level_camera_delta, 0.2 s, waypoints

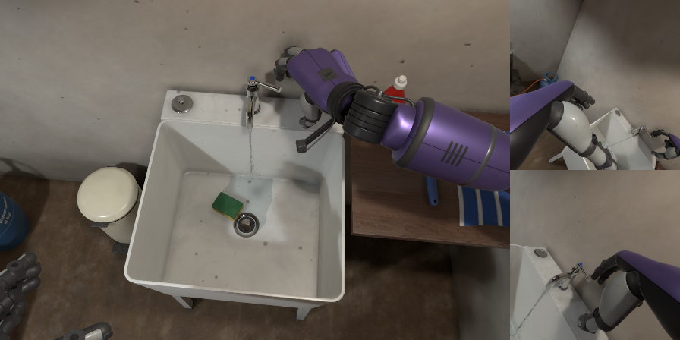R 103 870 637, -12 94 32, -36 -34 87, 112, tips 27 13 218, 42 151 220, 11 151 220, -17 70 115, -38 68 104. L -323 661 90, 59 44 68, 80 -22 -56, 168, tips 26 18 216, 37 -182 218, 7 -183 219, -22 -184 213, -49 -181 180. Camera 1319, -1 90 43, 100 1 0

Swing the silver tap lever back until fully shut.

R493511492500500500501i500500500m500500500r500500500l500500500 L500500500500500500500
